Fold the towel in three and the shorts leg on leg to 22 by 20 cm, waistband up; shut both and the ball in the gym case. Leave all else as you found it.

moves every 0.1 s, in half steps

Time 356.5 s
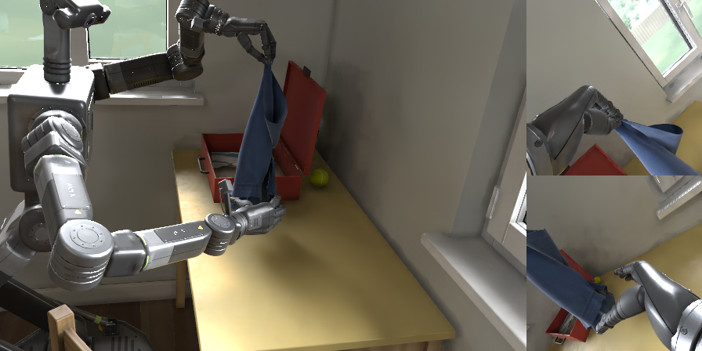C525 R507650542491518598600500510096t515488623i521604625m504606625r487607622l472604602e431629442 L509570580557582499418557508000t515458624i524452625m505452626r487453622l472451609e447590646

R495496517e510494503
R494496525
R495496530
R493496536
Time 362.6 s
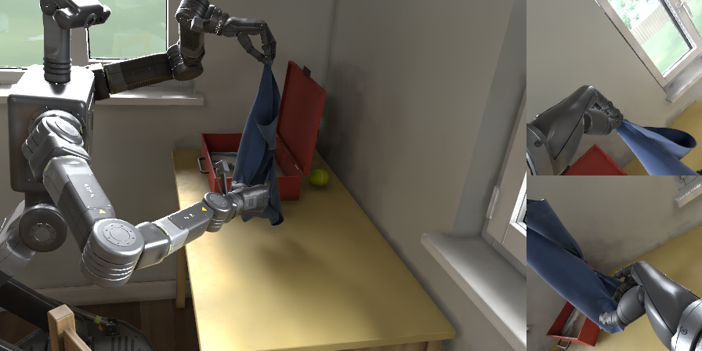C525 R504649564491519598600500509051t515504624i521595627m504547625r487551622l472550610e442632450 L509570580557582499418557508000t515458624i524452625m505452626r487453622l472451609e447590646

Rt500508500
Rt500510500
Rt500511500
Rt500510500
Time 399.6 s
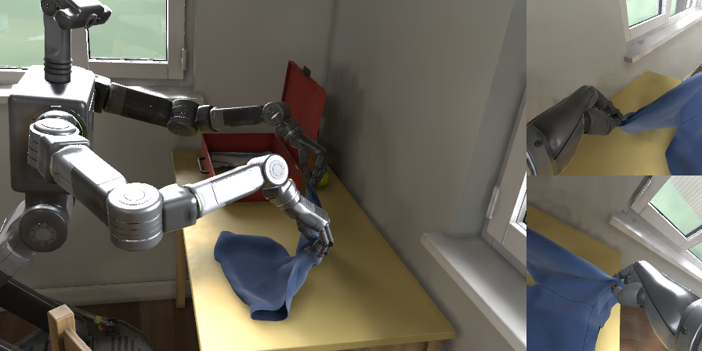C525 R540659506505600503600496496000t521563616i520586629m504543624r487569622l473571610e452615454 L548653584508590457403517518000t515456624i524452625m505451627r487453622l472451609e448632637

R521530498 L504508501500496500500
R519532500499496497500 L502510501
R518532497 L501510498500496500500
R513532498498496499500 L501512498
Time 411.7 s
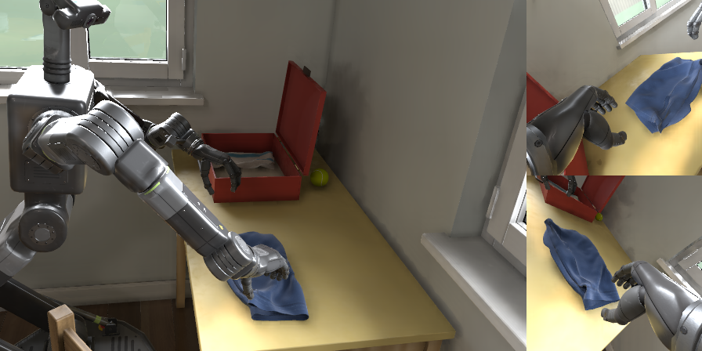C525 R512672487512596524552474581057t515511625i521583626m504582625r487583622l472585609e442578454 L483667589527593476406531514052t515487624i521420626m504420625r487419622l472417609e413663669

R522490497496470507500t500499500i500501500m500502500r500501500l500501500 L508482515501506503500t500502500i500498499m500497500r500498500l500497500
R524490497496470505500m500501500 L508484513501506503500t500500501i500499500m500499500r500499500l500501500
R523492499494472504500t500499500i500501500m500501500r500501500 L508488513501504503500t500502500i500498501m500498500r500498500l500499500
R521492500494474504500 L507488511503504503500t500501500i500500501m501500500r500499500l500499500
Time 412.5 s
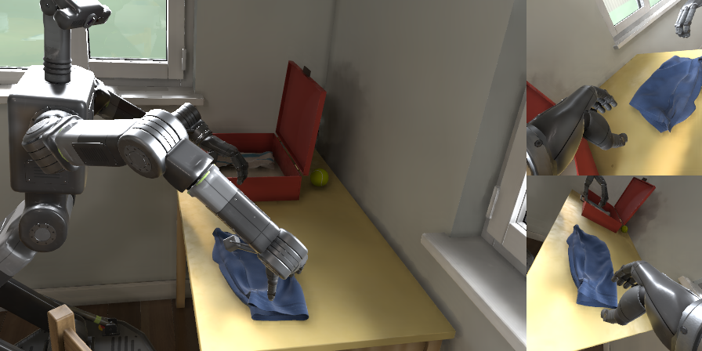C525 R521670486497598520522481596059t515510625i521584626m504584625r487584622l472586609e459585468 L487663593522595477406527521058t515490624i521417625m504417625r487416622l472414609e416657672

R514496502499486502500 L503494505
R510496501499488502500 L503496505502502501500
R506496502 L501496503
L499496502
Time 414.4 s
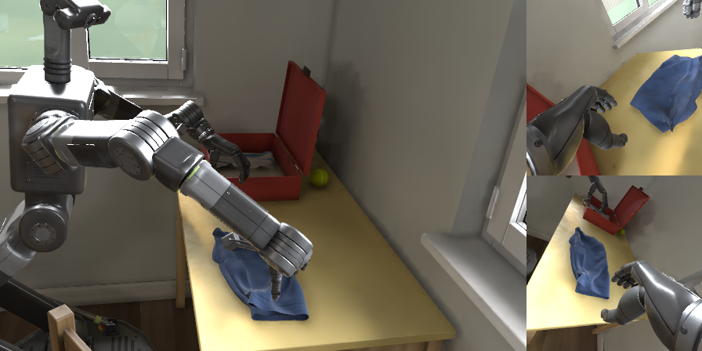C525 R521658472502598520520480596059t515510625i521584626m504584625r487584622l472586609e454584462 L488662594521595478406526522059t515490624i521416626m504416625r487416622l472413609e417656672

R468454435507510492500
R462456435509512490500
R457460436509512490500
R452466439513512492500
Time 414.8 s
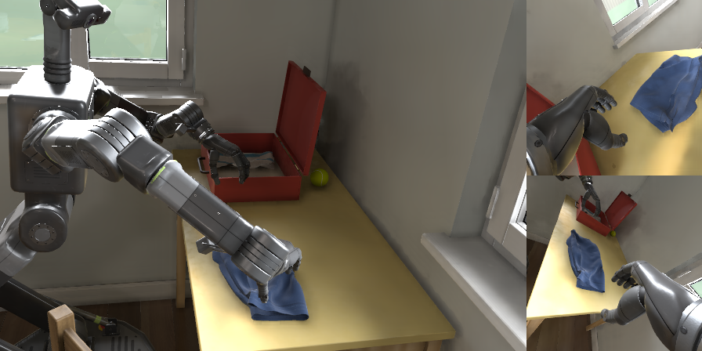C525 R514650459510596526527473592059t515510625i521584626m504584625r487584622l472586609e443581453 L488662594521595478406526522059t515490624i521416626m504416625r487416622l472413609e417656672

R450474446515510492500e436512450
R447484456517508493500e434522450
R446492464520508492500e432532449
R449504475524506491500e439542455
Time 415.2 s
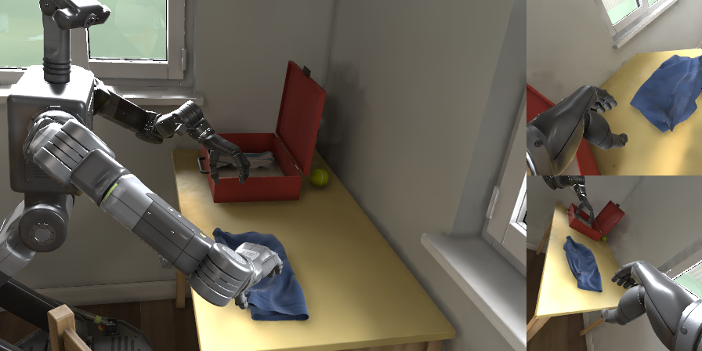C525 R504646449518592536531460587059t515510625i521584626m504584625r487584622l472586609e429584443 L488662594521595477406526522059t515490624i521416626m504416625r487416622l472413609e416656672

R453512489526502491500e446554460
R457520503526498491500e452560466
R462528515523496495500e459566470
R465540516515492500500e471570478
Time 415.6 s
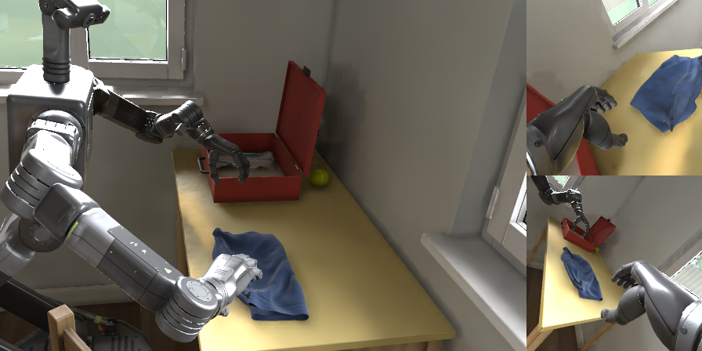C525 R497649449523584549528446579059t515510625i521584626m504584625r487584622l472586609e419595436 L488662594521595478406526522059t515490624i521416626m504416625r487416622l472413609e416656672

R470552516506488508500e481578486
R477560518498486512500e490578493
R487560527496484513500e499580497
R497556537493484510500e511574506 Le502498501
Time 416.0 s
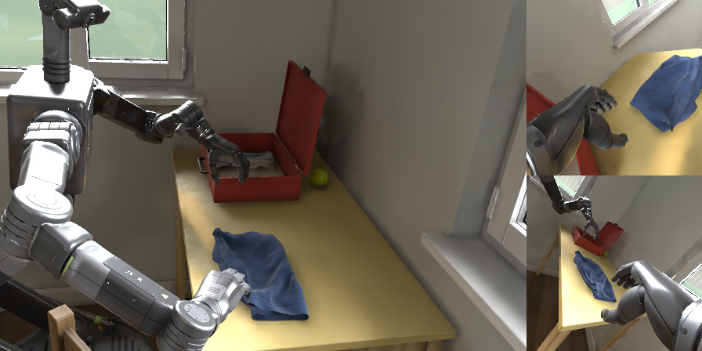C525 R491662453513583554524445580059t515510625i521584626m504584625r487584622l472586609e417610434 L488662594521595478406526522059t515490624i521416626m504416625r487416622l472413609e417656672

R506554546493482510500e521570513
R516542554489480507500e534560517
R524544558487480508500e543560524
R533532561486482506500e546552527
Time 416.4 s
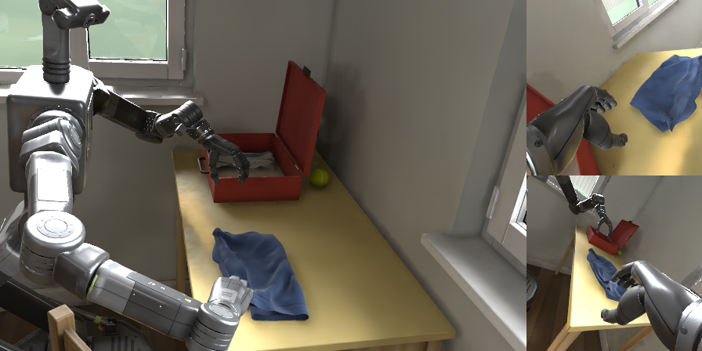C525 R494672463500587549517452586059t515510625i521584626m504584625r487584622l472586609e422623437 L488662594521595478406526522059t515490624i521416626m504416625r487416622l472413609e416656672

R539520563484482503500e551540531
R543512564483482501500e554532534
R546502561479482500500e558520535
R546496559478484497500
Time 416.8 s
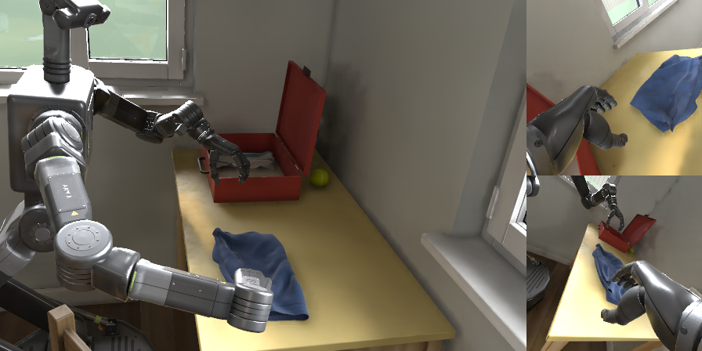C525 R502676474493592538506463593059t515510625i521584626m504584625r487584622l472586609e433630444 L488662594521595478406526522059t515490624i521416626m504416625r487416622l472413609e417656672

R548488555478486497500
R547480551478488495500
R546474548479490493500
R541472542480492491500
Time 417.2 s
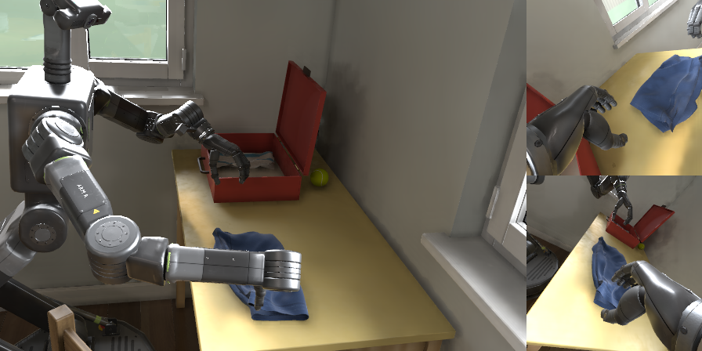C525 R512673484493597523497477597059t515510625i521584626m504584625r487584622l472586609e444631451 L488662594521595478406526522059t515490624i521416626m504416625r487416622l472413609e417656672

R536470539482492492500
R533470534483494493500
R529472528485496493500
R524474522485498493500
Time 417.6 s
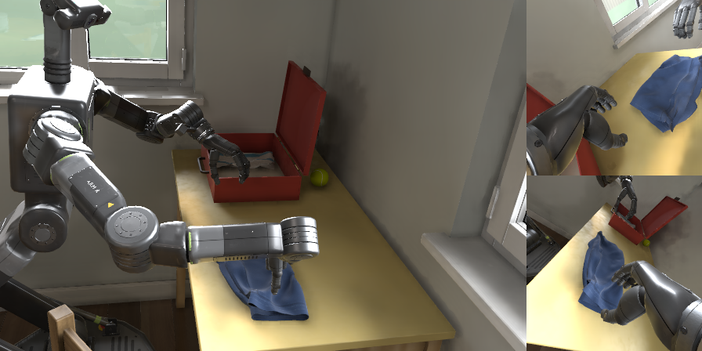C525 R520668490497599511492489599059t515510625i521584626m504584625r487584622l472586609e451628457 L488662594521595478406526522059t515490624i521416626m504416625r487416622l472413609e417656672

R519476519487498494500
R514480515491498495500
R507486511
hold
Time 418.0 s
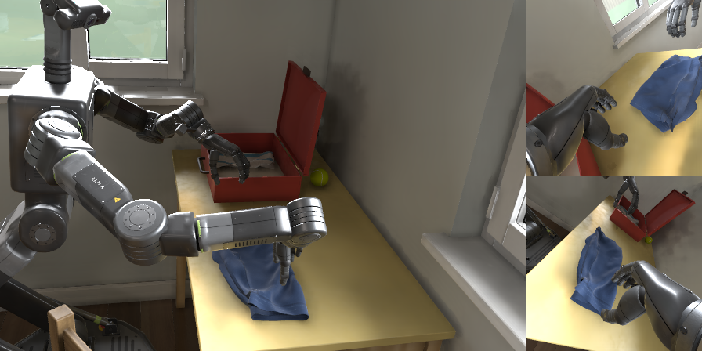C525 R523665493499600504490496599059t515510625i521584626m504584625r487584622l472586609e455626460 L488662594521595478406526522059t515490624i521416626m504416625r487416622l472413609e417656672

R499496502498500499500
hold
R497496501
hold
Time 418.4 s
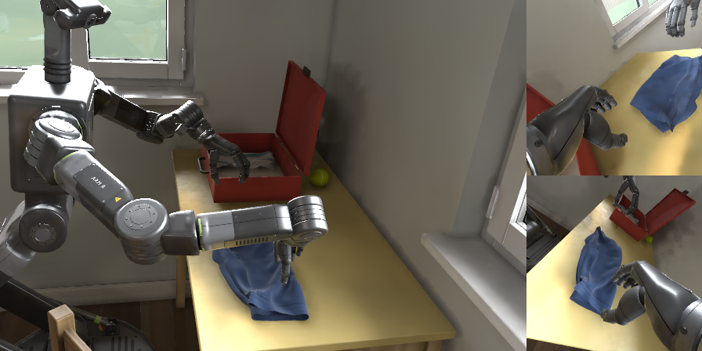C525 R524664493500600503490497599059t515510625i521584626m504584625r487584622l472586609e455626460 L488662594521595478406526522059t515490624i521416626m504416625r487416622l472413609e417656672

R497498501
R497508503
R497518503
R496530505
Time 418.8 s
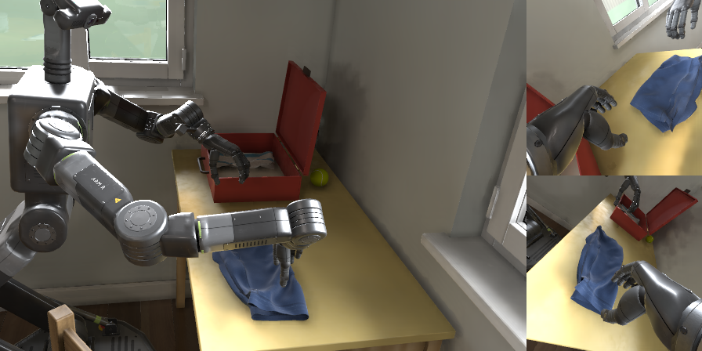C525 R523667493500600503490497599059t515510625i521584626m504584625r487584622l472586609e454627460 L488662594521595478406526522059t515490624i521416626m504416625r487416622l472413609e417656672

R496538505
R496546507
R496546507
R496548507
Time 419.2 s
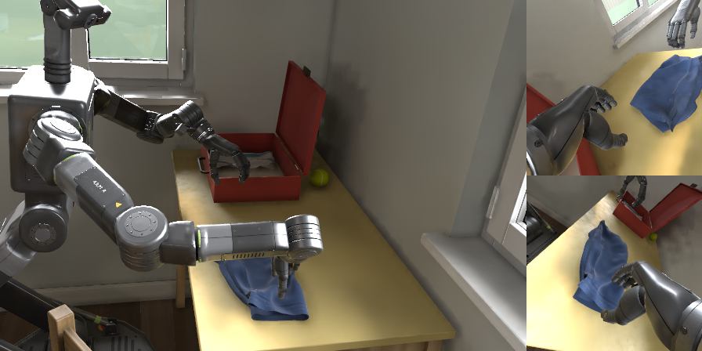C525 R523677494499600503490497599059t515510625i521584626m504584625r487584622l472586609e454630460 L488662594521595478406526522059t515490624i521416626m504416625r487416622l472413609e417656672

R496546505
R496546505500498500500
R496542505
R496536505
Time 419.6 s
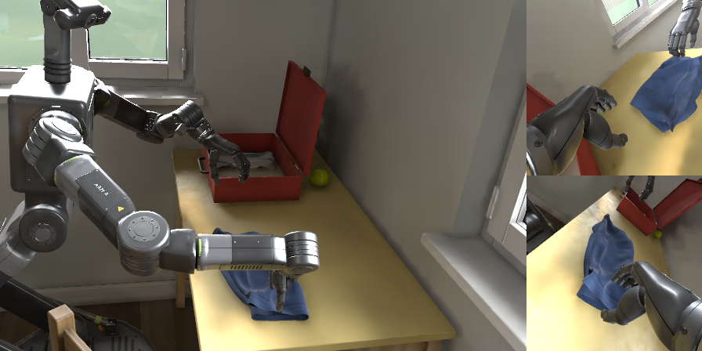C525 R523686495499600503489497599059t515510625i521584626m504584625r487584622l472586609e454634462 L488662594521595478406526522059t515490624i521416626m504416625r487416622l472413609e417656672

R496526505
R497512503
hold
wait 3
R499500502
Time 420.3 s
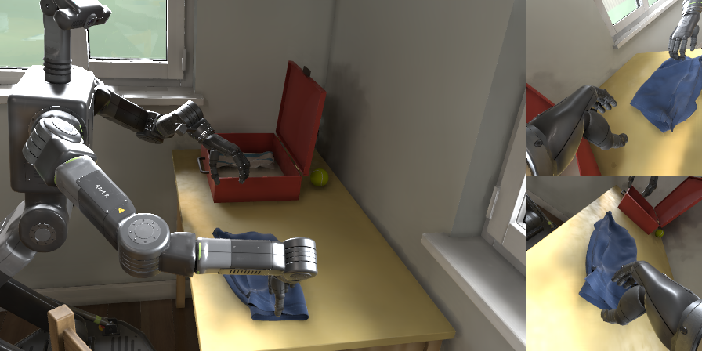C525 R523689495499600503489497599059t515510625i521584626m504584625r487584622l472586609e454635462 L488662594521595478406526522059t515490624i521416626m504416625r487416622l472413609e417656672

R499502502
R499504502
R497504501
R497504501
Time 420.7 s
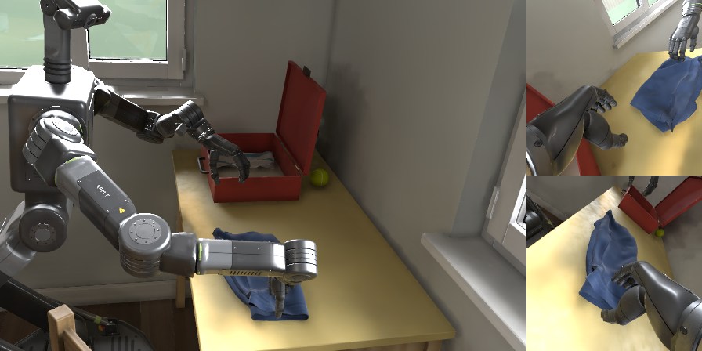C525 R523690495499600503489497599059t515510625i521584626m504584625r487584622l472586609e454636463 L488662594521595478406526522059t515490624i521416626m504416625r487416622l472413609e417656672

R497504501
R497504501
R497506501
R499504502
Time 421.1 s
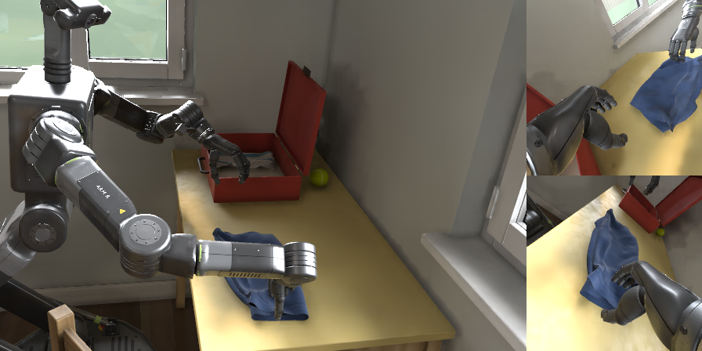C525 R523692495499600503489497599059t515510625i521584626m504584625r487584622l472586609e454636463 L488662594521595478406526522059t515490624i521416626m504416625r487416622l472413609e417656672

R499504502
R497504501
R497504501500502500500
R497504501
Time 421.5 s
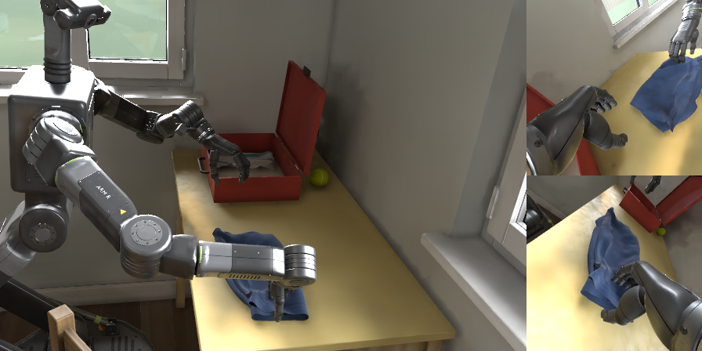C525 R523693495499600503489497599059t515510625i521584626m504584625r487584622l472586609e454637463 L488662594521595478406526522059t515490624i521416626m504416625r487416622l472413609e417656672

R497504501
R497506501
R499506502
R499504502
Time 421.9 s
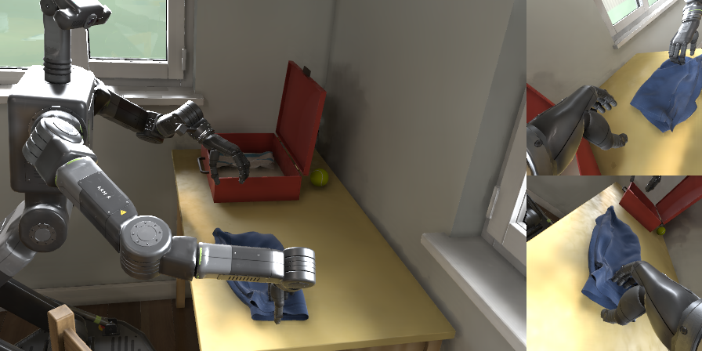C525 R523695495499600504490496599059t515510625i521584626m504584625r487584622l472586609e454637464 L488662594521595478406526522059t515490624i521416626m504416625r487416622l472413609e417656672

R497504501
R497504501501500498500
R497506501
R497506501
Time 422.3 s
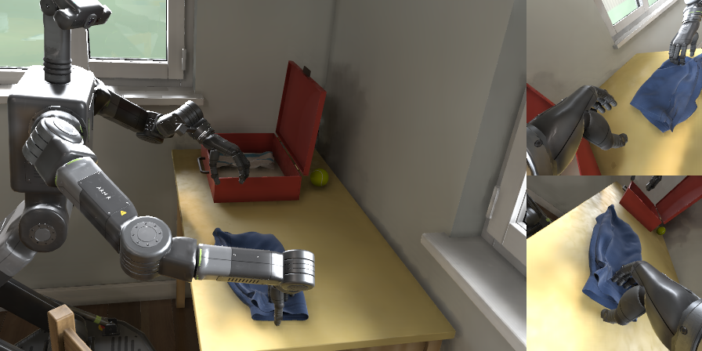C525 R523696495500600504490496599059t515510625i521584625m504584625r487584622l472586609e454638464 L488662594521595478406526522059t515490624i521416626m504416625r487416622l472413609e417656672

R497496501
Ri500501500
hold
hold
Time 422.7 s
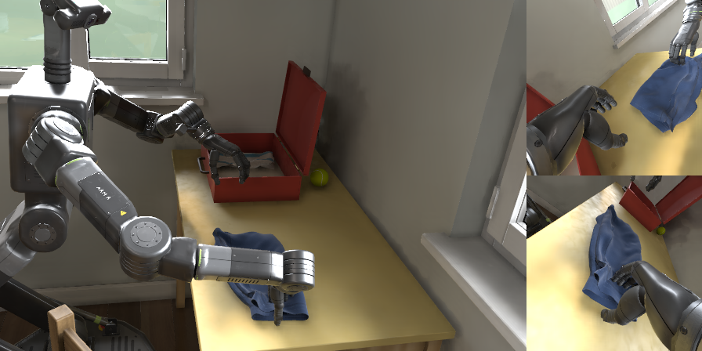C525 R523696496500600504490496599059t515510625i521584625m504584625r487584622l472586609e454638464 L488662594521595478406526522059t515490624i521416626m504416625r487416622l472413609e417656672

hold
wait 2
R499500502502500501500
R498502499504500501500
R497500501506500502500m501501501
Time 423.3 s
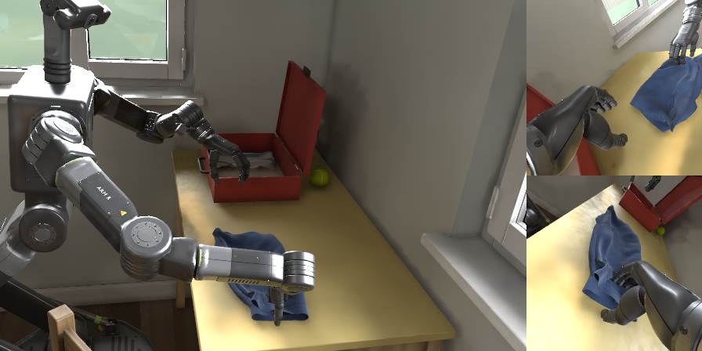C525 R523696495500600506490494599059t515510625i521584625m504584625r487584622l472586609e454638464 L488662594521595478406526522059t515490624i521416626m504416625r487416622l472413609e417656672

R497500501506500500500
R497502501
hold
R497504501
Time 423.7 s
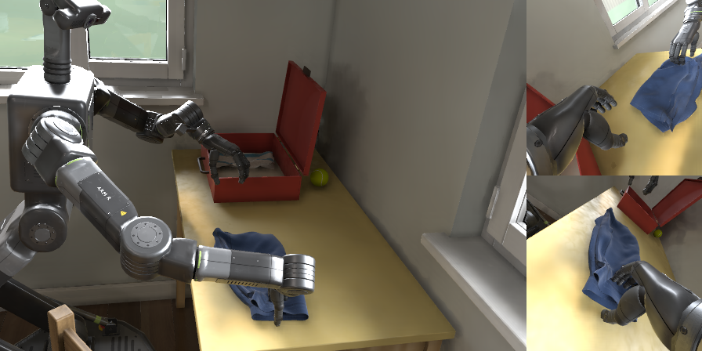C525 R523696495500600508490492599060t515509624i521584625m505585626r487584622l472586609e454638464 L488662594521595478406526522059t515490624i521416626m504416625r487416622l472413609e417656672

Rm499500500
Rm499500499
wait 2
R497502501500500500500t501501500
R497502501496500501500
hold
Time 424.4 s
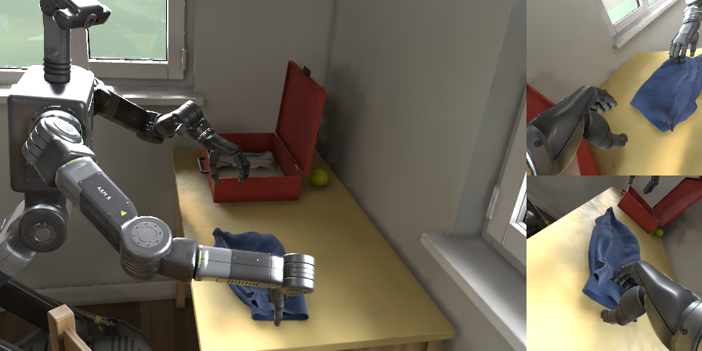C525 R523696495500600507490493599060t515509624i521584625m504585625r487584622l472586609e454638464 L488662594521595478406526522059t515490624i521416626m504416625r487416622l472413609e417656672

Rm500499500
R497502501
R497502501498500499500
hold
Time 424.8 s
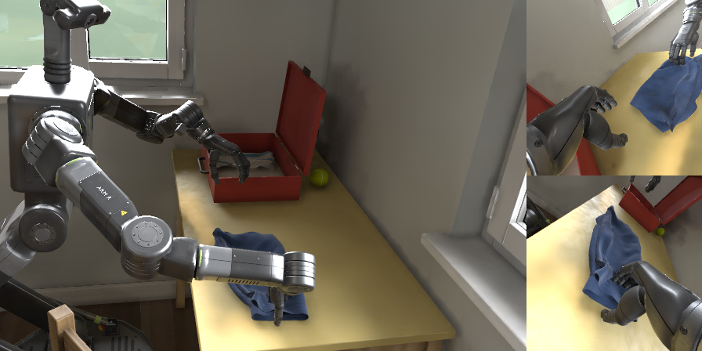C525 R523696495500600505490495599060t515509624i521584625m504585625r487584622l472586609e454638464 L488662594521595478406526522059t515490624i521416626m504416625r487416622l472413609e417656672

Rm500499501
Rt500504500i500496500m500496501r500497500l500497500
Rt500507500i500497500m500498500r500495500l500495500
Rt501516498i500492499m500496499r500495500l500495500
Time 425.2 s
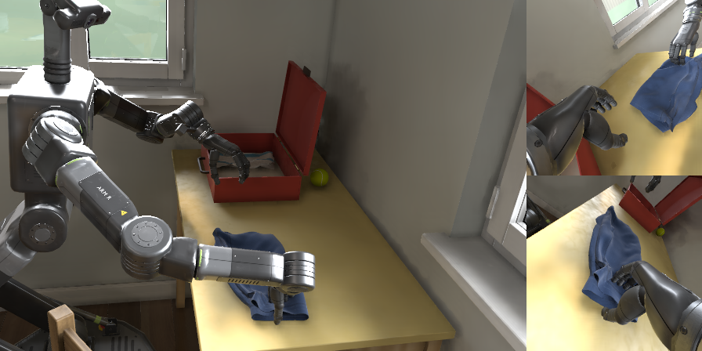C525 R523696496500600506490494599053t515514624i521582625m504583625r487581622l472582609e454638464 L488662594521595478406526522059t515490624i521416626m504416625r487416622l472413609e417656672

Rt501524496i500487499m500493499r500495500l500496500
R498502499500500500500t500496500i500499500m500498500r500501500l500502500
R498504499
Rt499490502i500501501m500496501r500499500l500498500
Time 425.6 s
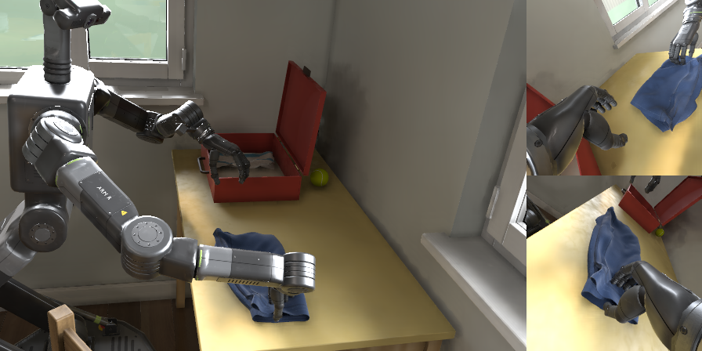C525 R523696496500600506490494599042t516522623i521578625m504579625r487580622l472583610e454638465 L488662594521595478406526522059t515490624i521416626m504416625r487416622l472413609e417656672

Rt499496501m500500501l500499500
Rt500504500i500496500m500499500r500494500l500495500
R499504497t500512498i500492499m500497499r500494500l500494500
R499504497500500500500t500509499i500494499
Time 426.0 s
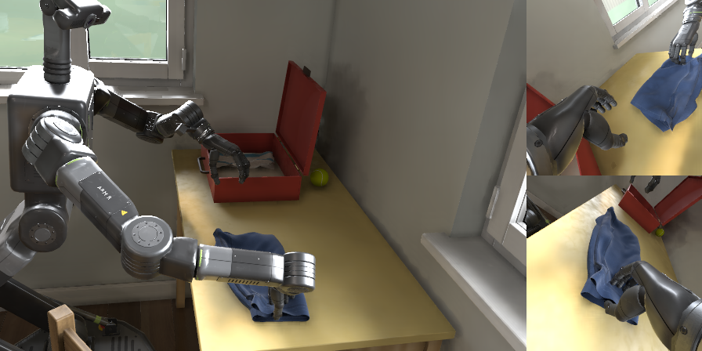C525 R523696496500600506490494599032t516528623i521574625m504577625r487574622l472576610e454638465 L488662594521595478406526522059t515490624i521416626m504416625r487416622l472413609e417656672

Rt500503500r500496500l500496500
R496502499500502500500t500505499i500493499m500496500r500496500l500497500
Rt500508498i500492499m500496500l500497500
R497502497500500500500t500506499
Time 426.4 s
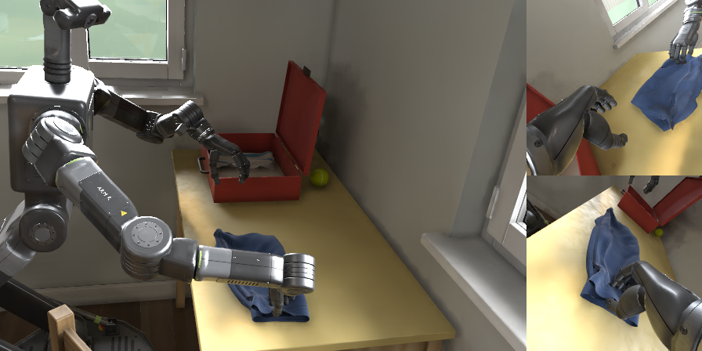C525 R523696496500600507490493599022t516535622i521569625m504573624r487570622l472572610e454638464 L488662594521595478406526522059t515490624i521416626m504416625r487416622l472413609e417656672

R499504497t500501500i500496499m500498500r500497500l500497500
R499504497500500500500t501505499i500494499m500496500
Rt501513496i500490498m500494499l501497500
Rr500498500
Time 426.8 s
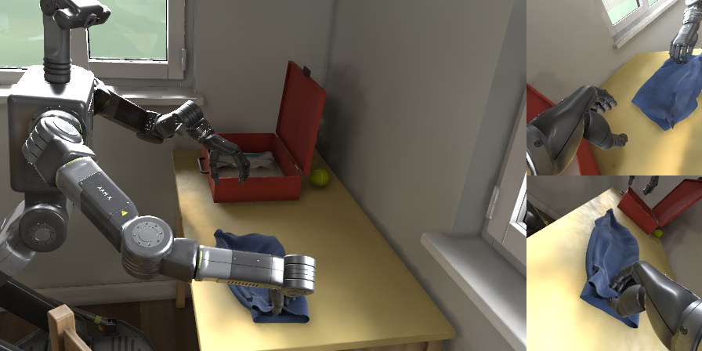C525 R523696496499600508490491599009t516543620i521564624m504569624r487567622l472569610e454639465 L488662594521595478406526522059t515490624i521416626m504416625r487416622l472413609e417656672

Rt500505499r500497500l500497500
Rt500497502i500497500m500498501r500497500l500497500
Rt499493503i500499501m500500501r500497500
Rt499493503m500500501l500498500
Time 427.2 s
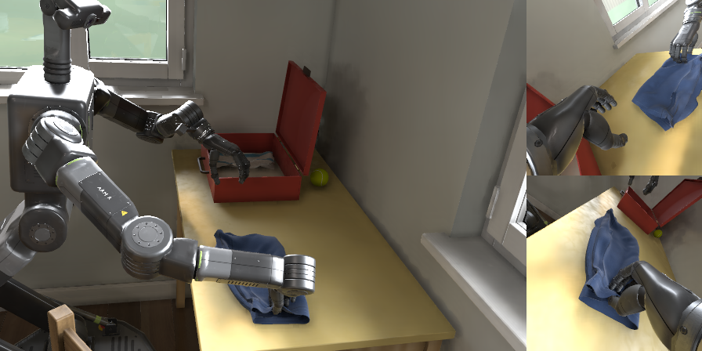C525 R523696496500600508490492599010t516540622i521563625m504567624r487563622l473565610e454639465 L488662594521595478406526522059t515490624i521416626m504416625r487416622l472413609e417656672

Rt500494502r500497500l500498500
Rl500498500
Rt500496501i499500500
R497504497t500496501i500501500
R496504494t500496501
R497502491500502500500t500496501
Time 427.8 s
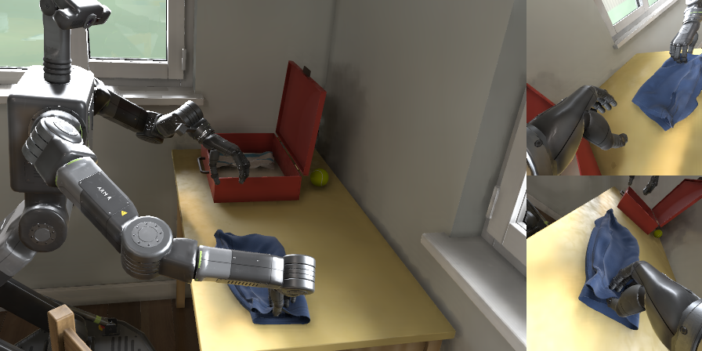C525 R523696496500600508490492599014t515537623i521563625m504567625r487561622l472563610e454639465 L488662594521595478406526522059t515490624i521416626m504416625r487416622l472413609e417656672

R494502487t500496501
R492504485498504499500
R492504485497504501500t500496501
R491502482497504501500
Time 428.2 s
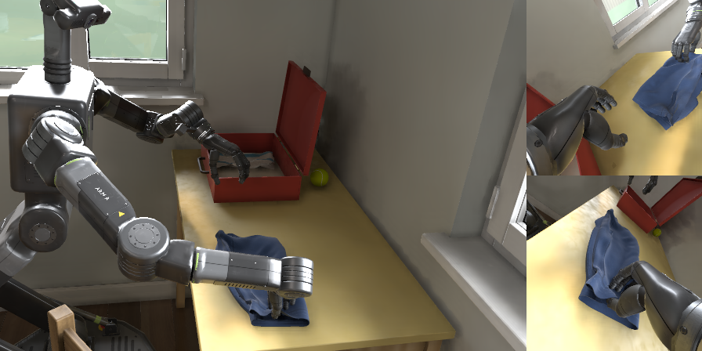C525 R522696494500600508492492599015t515536623i521564625m504567625r487561622l472563610e453638463 L488662594521595478406526522059t515490624i521416626m504416625r487416622l472413609e417656672

R490504478499504502500
R491504476500504500500
R489504475498506499500
R489504475498506499500
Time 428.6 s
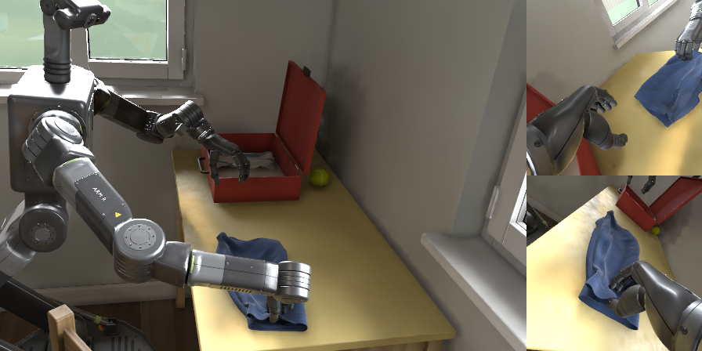C525 R521696490500600509495491599016t515535623i521564625m504567625r487561622l472563610e451638461 L488662594521595478406526522059t515490624i521416626m504416625r487416622l472413609e417656672

R487504475
R489504475499504502500
R488504473497506501500
R488504473498506499500
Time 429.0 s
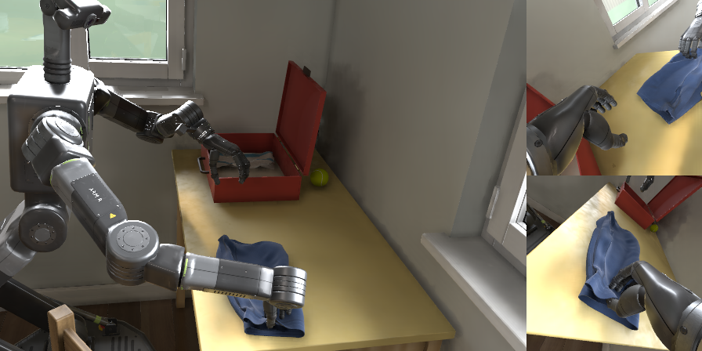C525 R519696485500600509498491600016t515535623i521564625m504567625r487561622l472563610e449638458 L488662594521595478406526522059t515490624i521416626m504416625r487416622l472413609e417656672

R487504475498506499500
R489504475
R490504474497506501500
R490504474
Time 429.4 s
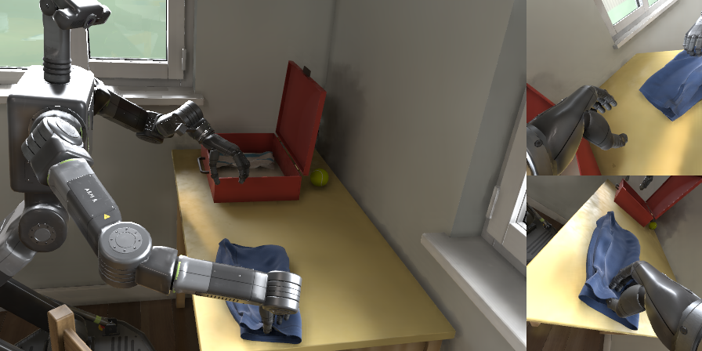C525 R518696481500600508502492600016t515535623i521564625m504567625r487561622l472563610e446637455 L488662594521595478406526522059t515490624i521416626m504416625r487416622l472413609e417656672

R490504474500506500500
R487504475500506500500
R487504475497506501500
R487504475497504501500
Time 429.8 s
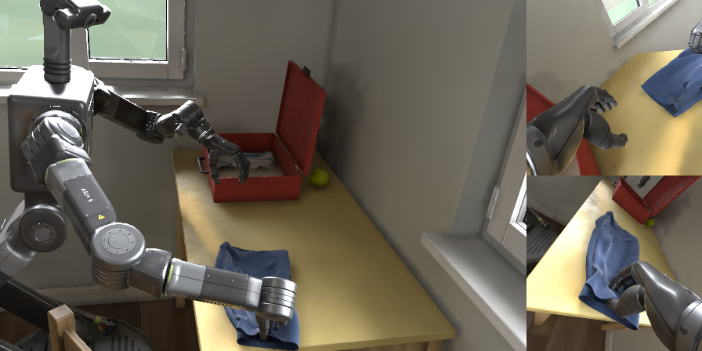C525 R516696476501600508505492599016t515535623i521564625m504567625r487561622l472563610e443636453 L488662594521595478406526522059t515490624i521416626m504416625r487416622l472413609e417656672

R489504475497504501500
R489504475498506499500
R489504475498506499500
R489504475
